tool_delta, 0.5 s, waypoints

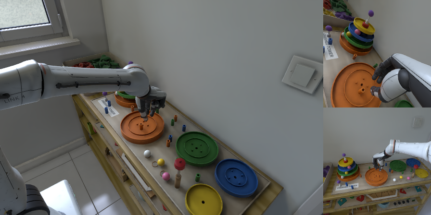R -54 560 673, 0 100 0, 36 0 93, 19, tips 21 46 176, 33 87 178, 8 87 178, -14 58 87, -31 56 78. Base. Camera 663, 1 61 79, 100 -2 0

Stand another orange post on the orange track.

R440569513500500568501t500500500i500500500m500500500r500499506l501499506 B500500500
